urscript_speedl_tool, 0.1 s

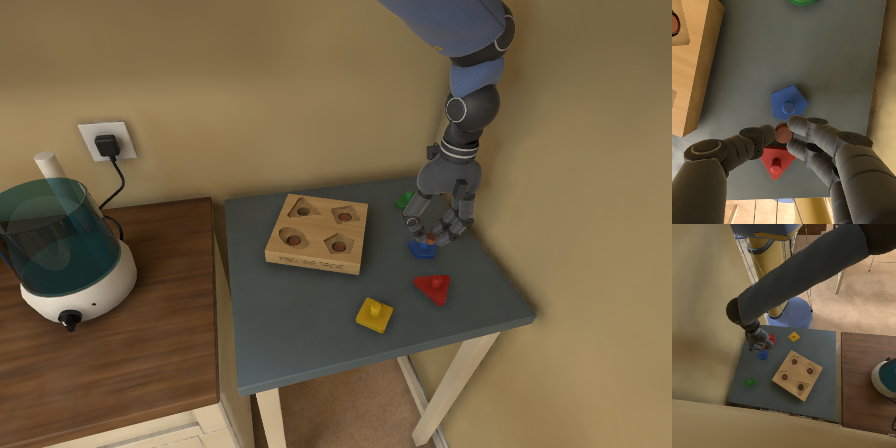R 216 475 514, 0 100 0, 99 0 17, 13, tips 0 -21 176, 15 13 178, -15 15 178. Base. Camera 551, 3 67 74, 100 -5 0

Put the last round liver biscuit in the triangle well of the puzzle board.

speedl(in_tool([0.130, -0.179, -0.035, -0.02, -0.03, -0.38]), a=5)
rq_move(255)
set_thumb([0.000, 0.000, 0.000])
set_index([0.000, 0.000, 0.000])
set_middle([0.000, 0.000, 0.000])
set_base([0.000, 0.000, 0.00])
